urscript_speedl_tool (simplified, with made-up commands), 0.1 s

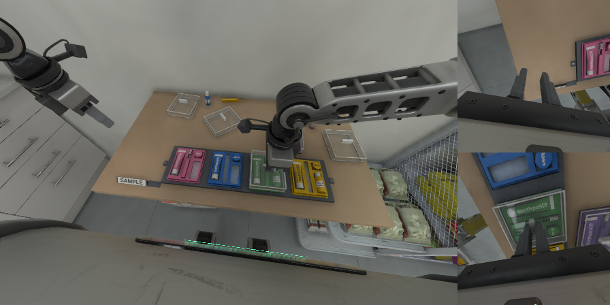R 115 384 210, 0 100 0, 12 0 99, 8. L -337 294 300, 9 98 15, 85 0 -53, 26. Base. Head 7 56. Camera 431, 0 83 55, 100 0 0

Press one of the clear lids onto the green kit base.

right: speedl(in_tool([-0.002, 0.000, 0.026, 0.00, 0.00, 0.00]), a=5)
right: rq_move(242)
left: speedl(in_tool([0.000, 0.000, 0.000, 0.00, 0.00, 0.00]), a=5)
left: rq_move(195)
set_base([0.000, 0.000, 0.00])
set_head([0.00, 0.00])
